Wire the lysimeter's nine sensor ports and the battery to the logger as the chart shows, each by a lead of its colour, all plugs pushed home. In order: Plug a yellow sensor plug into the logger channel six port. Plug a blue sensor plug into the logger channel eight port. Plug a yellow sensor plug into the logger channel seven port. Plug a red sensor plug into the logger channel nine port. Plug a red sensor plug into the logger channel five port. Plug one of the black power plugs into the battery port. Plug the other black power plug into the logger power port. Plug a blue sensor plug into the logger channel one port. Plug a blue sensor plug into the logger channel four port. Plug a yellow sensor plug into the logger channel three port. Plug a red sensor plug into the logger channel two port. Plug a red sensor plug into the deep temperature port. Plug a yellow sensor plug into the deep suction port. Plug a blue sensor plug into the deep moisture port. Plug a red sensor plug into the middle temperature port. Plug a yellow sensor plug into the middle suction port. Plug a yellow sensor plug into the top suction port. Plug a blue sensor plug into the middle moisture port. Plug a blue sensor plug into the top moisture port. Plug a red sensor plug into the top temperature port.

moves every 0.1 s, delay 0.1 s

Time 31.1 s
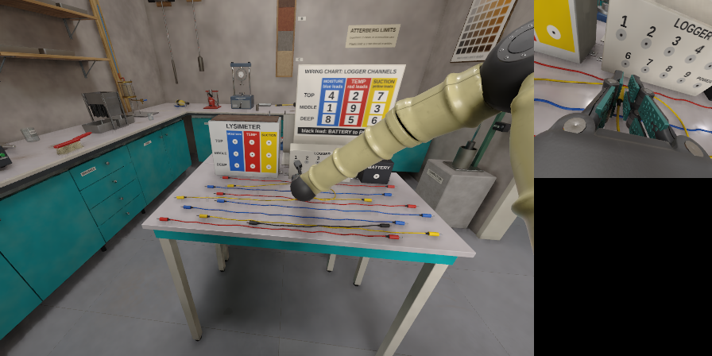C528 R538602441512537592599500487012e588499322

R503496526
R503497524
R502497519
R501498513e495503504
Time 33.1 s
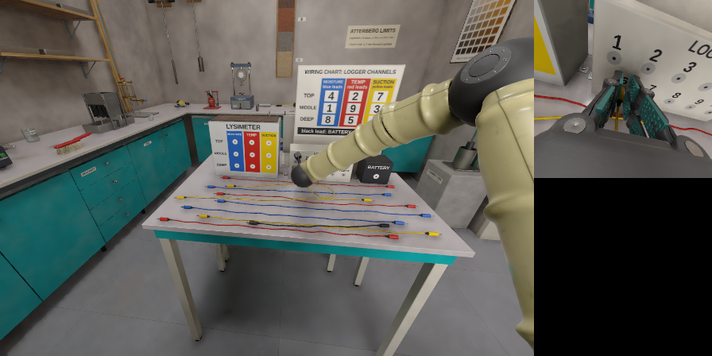C528 R540600460512537592599500487012e585505328

R500499499501500500500
hold
R499499499500500500500
hold
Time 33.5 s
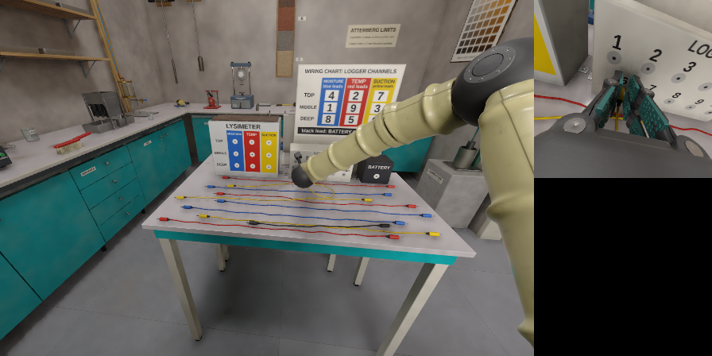C528 R540600459512536593599500487012e585505328

hold
R499499499500500500511
hold
hold
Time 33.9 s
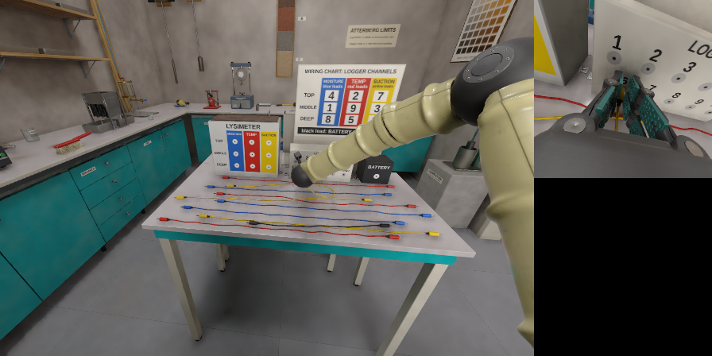C528 R540600459512537592599500487014e585505328

hold
R500498498
R499487490500502500500e496487490
R502476480500504500500e494476482
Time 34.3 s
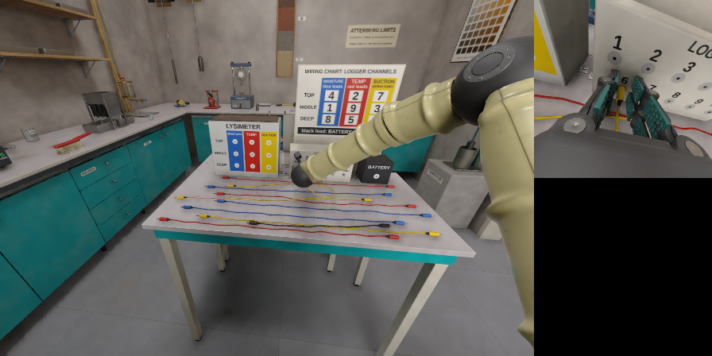C528 R540600459512537592599500487023e585504327

R518476475501510500503e494474480
R537485475500518500506e493479483
R552495480500524499500e492487490
R559498484500527499504e491494496
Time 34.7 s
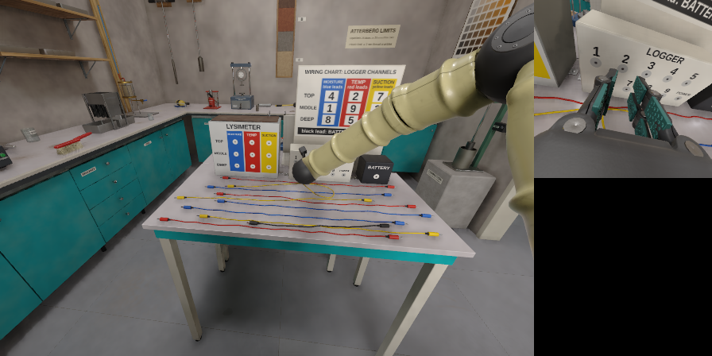C528 R548592450525536590596501473029e583495320

R562499486500530499500
R563500486500532499503
R562500485500533499500
R562500485501533499504
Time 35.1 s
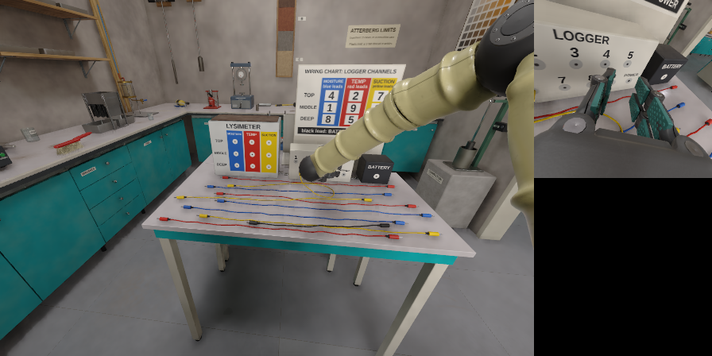C528 R574591443560536572577500436036e581493319

R562500485501532499500
R561501485500530499500e503516513
R560505485500528499500
R556509486500525499500
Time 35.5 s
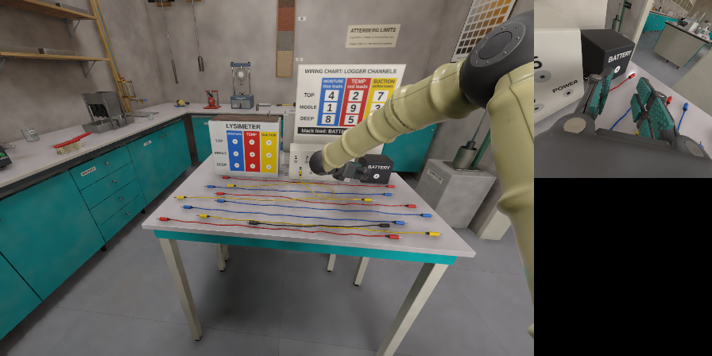C528 R601591436586535538540500408040e582499324

R548515488500518499500
R537518491500512499500
R523515495
R511511498500502499500
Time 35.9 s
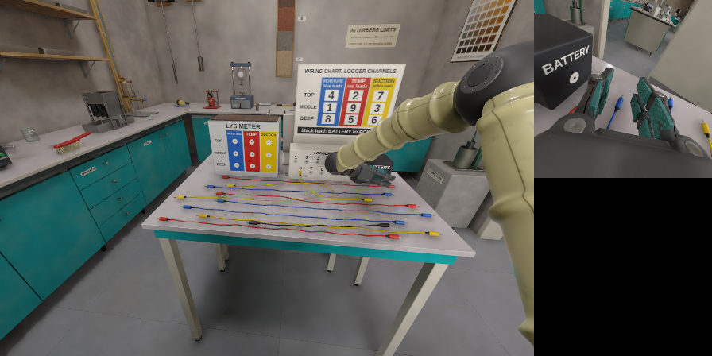C528 R622597431593535513514500401040e588507328

R505506499
hold
hold
hold
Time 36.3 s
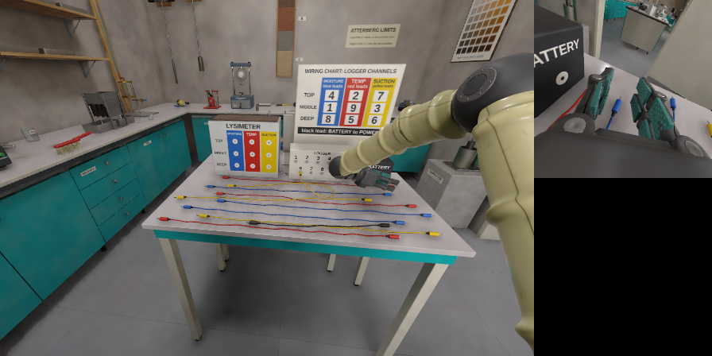C528 R625600431593534511512500401040e589509330

hold
R500510499500500500486
R501519498
R502521499500499500500
R501517500
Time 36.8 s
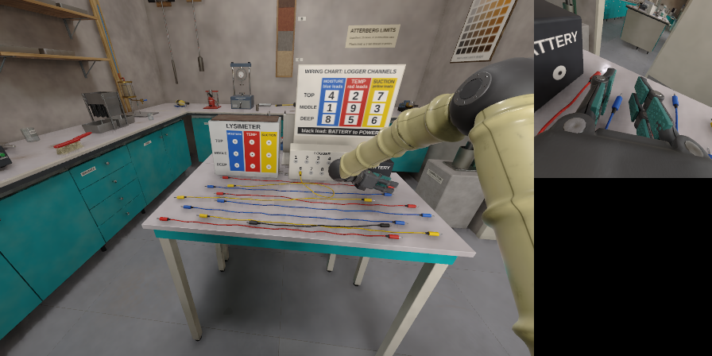C528 R625604430593534511512500401026e589511331

R499510499
R499506500
hold
R500502500
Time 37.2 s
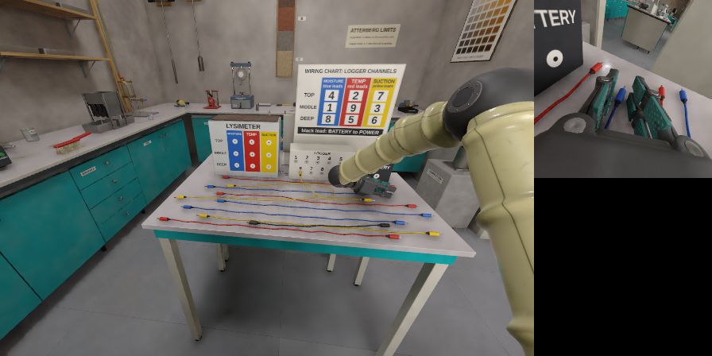C528 R626609430593534512513500401026e590513332

R500502500500500501474
hold
R500502499499500500500
hold
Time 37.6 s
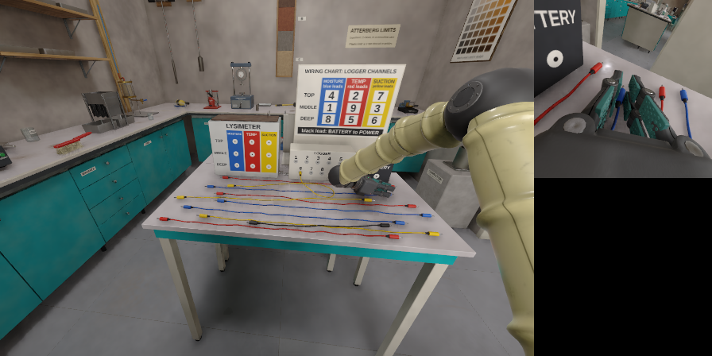C528 R626609431593534512513501401012e590513333

hold
hold
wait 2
R497486494499498500500
R492471488499494500500
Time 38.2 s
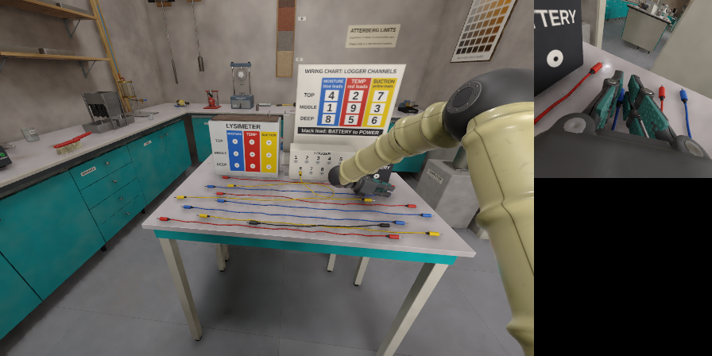C528 R625609430593534512513500401011e590513332

R479463477500485501500
R466469471500475501500
R457481481500469500500
R452491498500468500500
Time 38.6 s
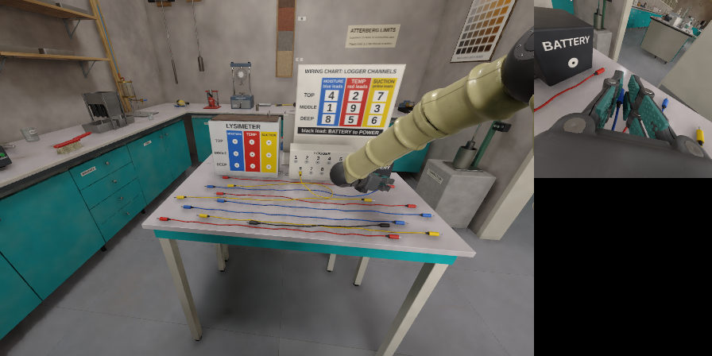C528 R614595421586534538541500409012e591496318

R450498510499467501500e505483480
R449499515500466501500
R449499515500466501500
R449501517500466500500
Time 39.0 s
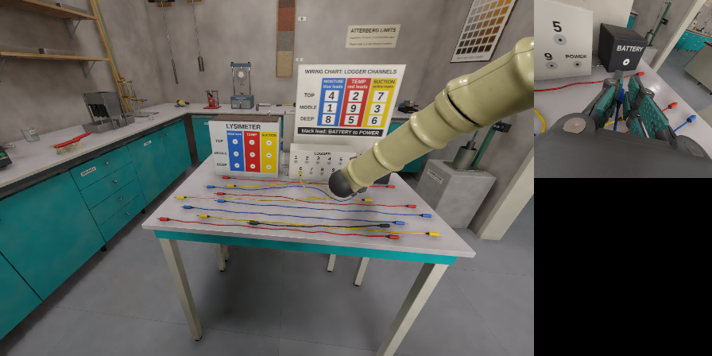C528 R592594425558534574579500438011e594487309

R446505520500465500500e527510497
R444509521500467501500e527516504
R451513520500476501500
R462514519500485500500
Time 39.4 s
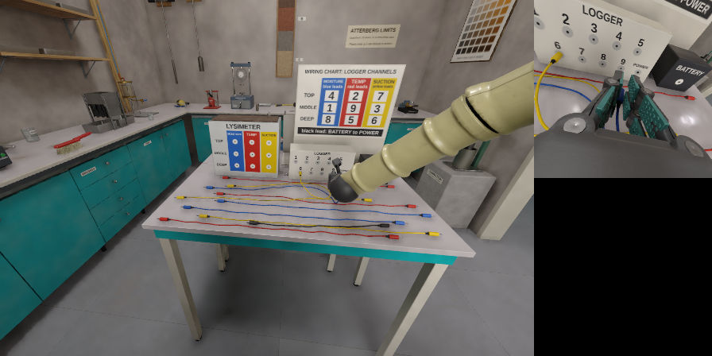C528 R569596433519534592598500480011e603490307

R479513516500492500500
R495508512
R502504507
hold
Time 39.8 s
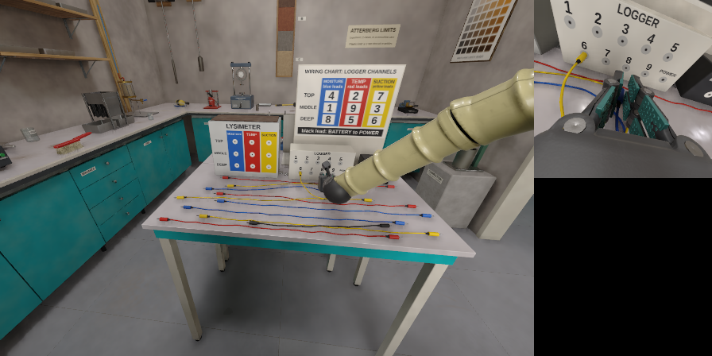C528 R562600439510534594599500490011e604497313

R499501501
hold
hold
hold
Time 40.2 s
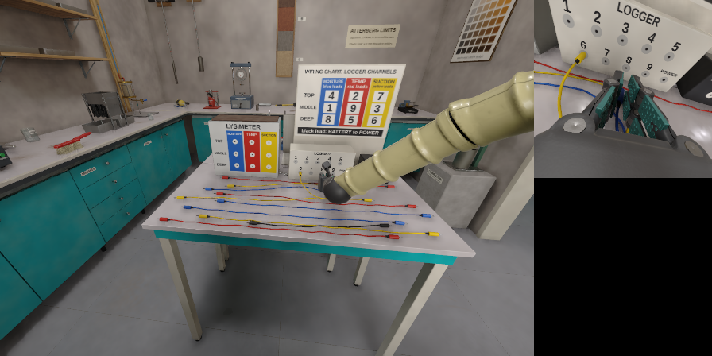C528 R562601439510534594599500490011e605498314

hold
hold
R502499511e495502504
R504498521e493505508
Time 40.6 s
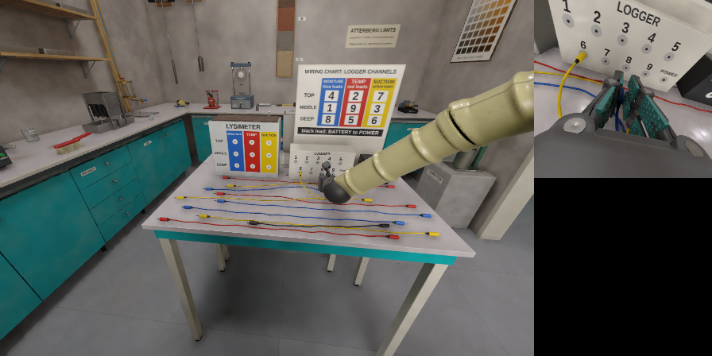C528 R562601440510534594599500490011e605498314

R504498526e494507509
R503498524e495508510
R502499519e495507508
R501499513
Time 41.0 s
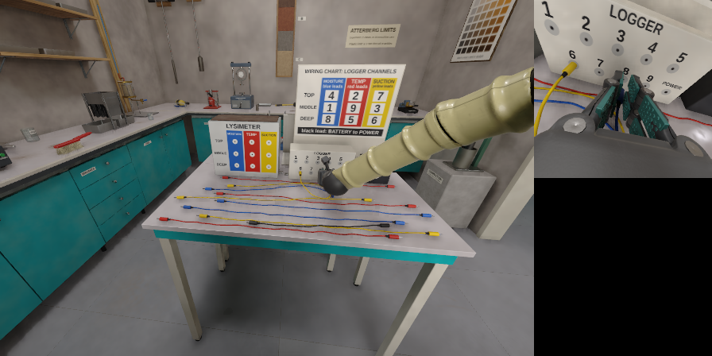C528 R564600450510534593599500489011e602500317

R501499509
R501499506
R500500505
R500500505501500500500
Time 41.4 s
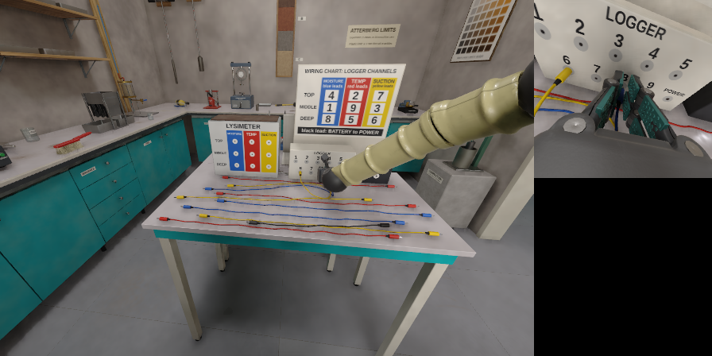C528 R565600454510534594599500490011e601502319

hold
hold
hold
R500500506
R501500510
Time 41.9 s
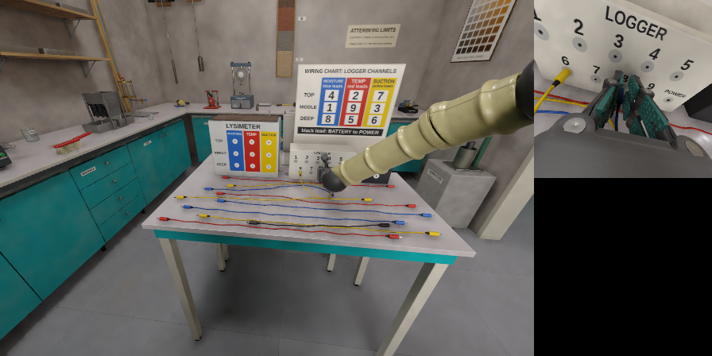C528 R565600455510534594599500489011e601502320

R501500513503500500500
R501500513504500500500
R501500511505500499500
R501499509505500499500
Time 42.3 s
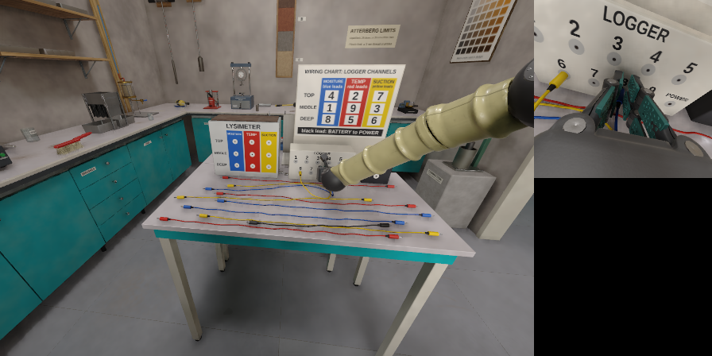C528 R565600458510533594599500489012e601504322

hold
hold
R500499504502500500500
R499499500501500500500e499498499
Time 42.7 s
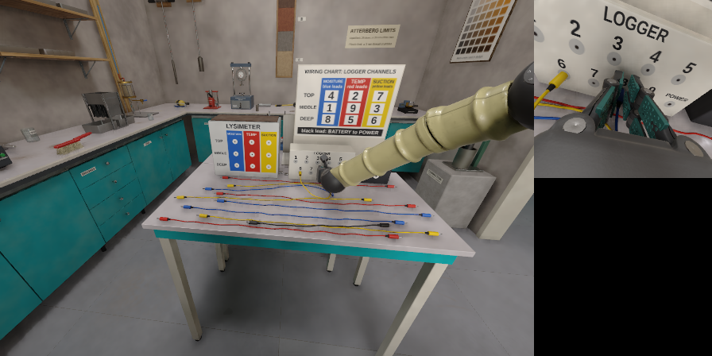C528 R565600458510531595599500489012e602505322

R499499499
hold
hold
R499499499500500500511
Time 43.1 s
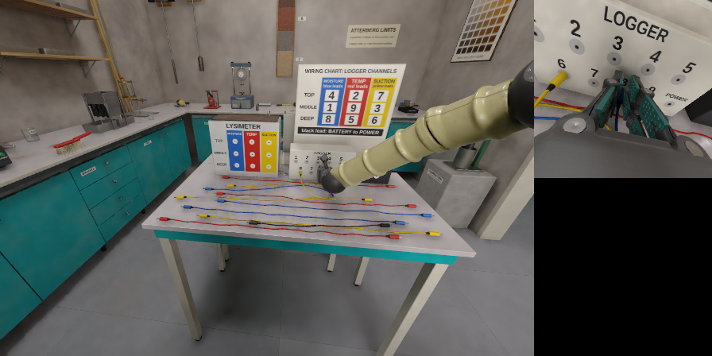C528 R565600457511530595599500489012e601504321

hold
hold
hold
R500493495500501500500
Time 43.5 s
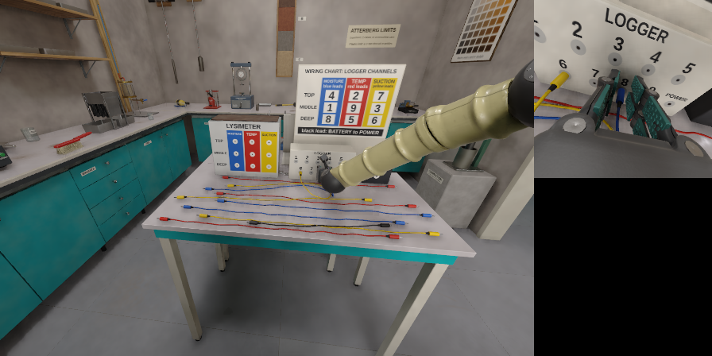C528 R565600457511530595599500489023e601504321

R498481486500503500500
R502475477500510500504
R511480471500521501500e463469487
R519489471499529501508
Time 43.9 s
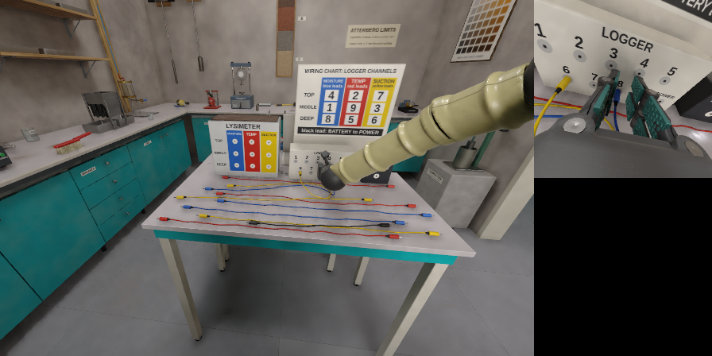C528 R565594451517530594598500482023e598498317

R525496474499532500500
R528499476499533500511
R528500478499533500500
R526501478499533500511
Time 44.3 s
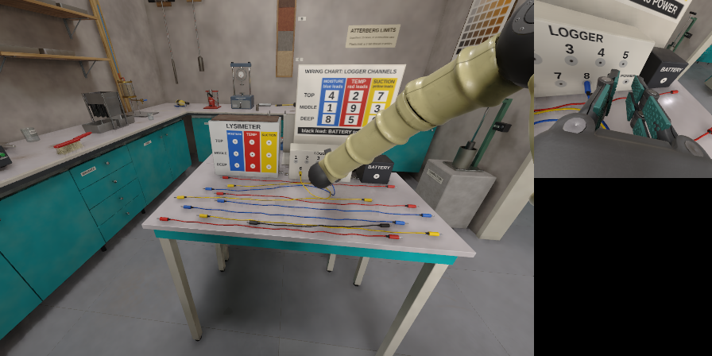C528 R575591440554532578582501443027e582490316

R526502477499533500500e477509514
R527505477499533500500
R526508476499532500500
R525512476499529500500
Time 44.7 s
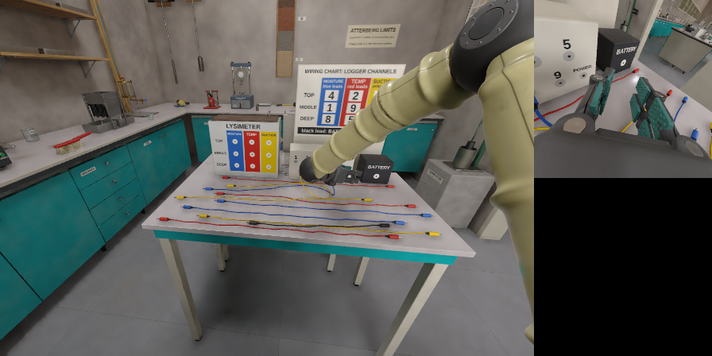C528 R587592430583533544547501412038e573494321

R524514477499523500500
R519515483500516500503
R512513492500508500500
R506509498
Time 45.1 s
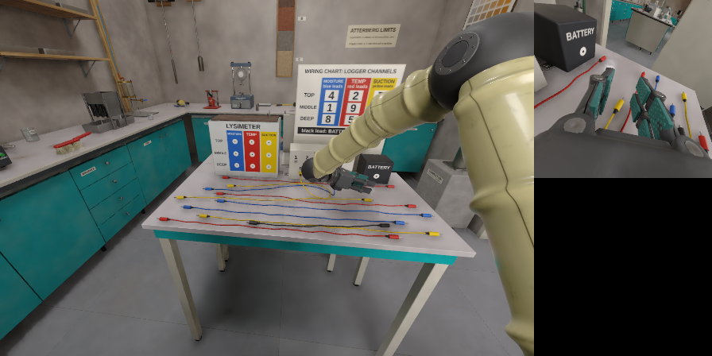C528 R597598421593534514515500401040e574500326

R503504499
R501501499
hold
hold
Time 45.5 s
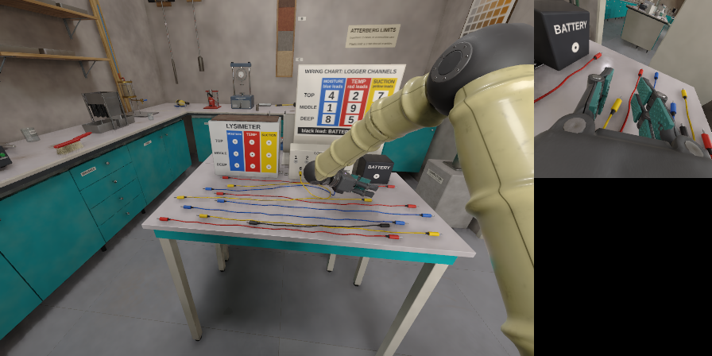C528 R599600420593534512513500401041e574502328

R501510499500500500486
R503520499
R503522500
R501517500
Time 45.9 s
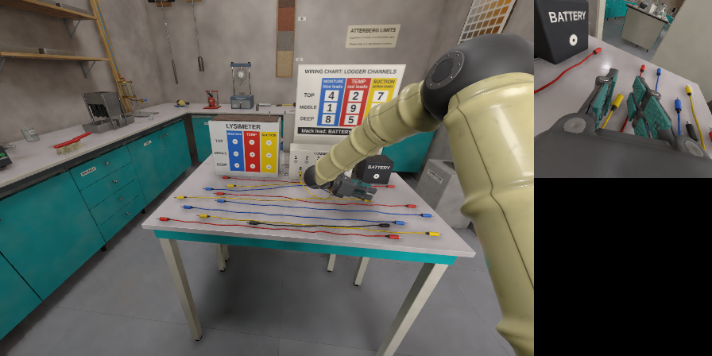C528 R600606420593534512513500401027e575504329

R500510499
R500506500
hold
R500503500
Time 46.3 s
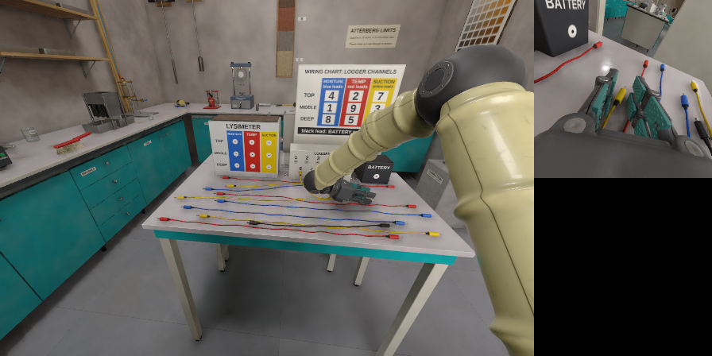C528 R600609420593534512513500401027e575507332

R500503500500500500473
hold
hold
hold
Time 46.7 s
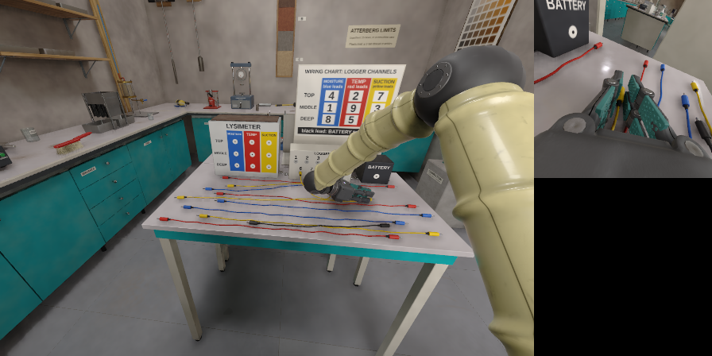C528 R600609420593533512513501401012e574507332

hold
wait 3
R499487497499498501500
R495472496499493501500
R482466501499483501500
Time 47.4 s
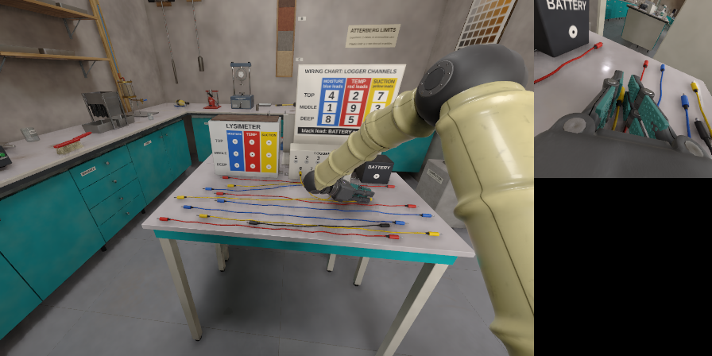C529 R600608420593534513514500401012e574505330

R468473507499474501500
R462485512499469501500
R462492513499468501500
R463496513499468501500
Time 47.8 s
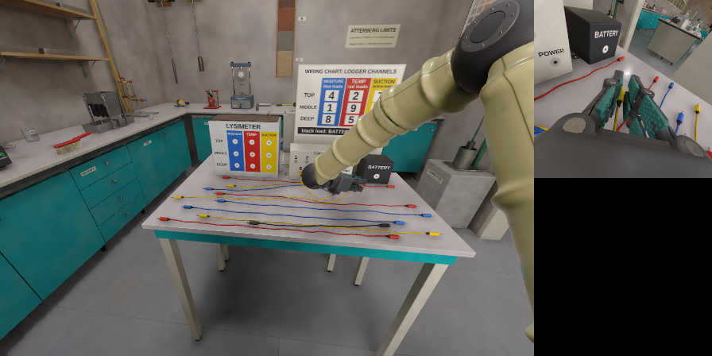C528 R588597423583535543546499411012e575492319

R463496513499468502500e514486482
R462497513499467502500
R461498514499467502500
R460502516499468501500
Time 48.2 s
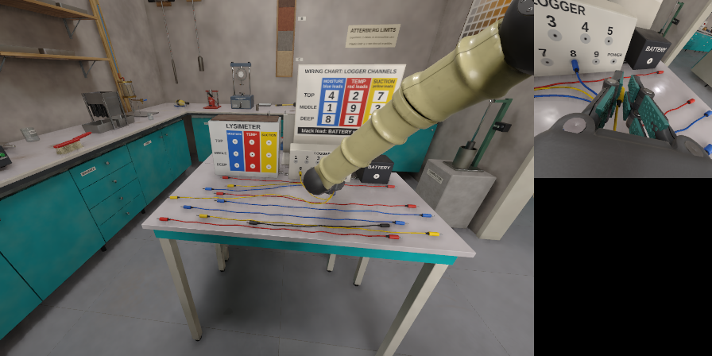C528 R572595428554537576582499442012e581486312

R459506517499469501500
R461511517499475501500e524516508
R467513516500483501500e512517513
R481512515500491501500
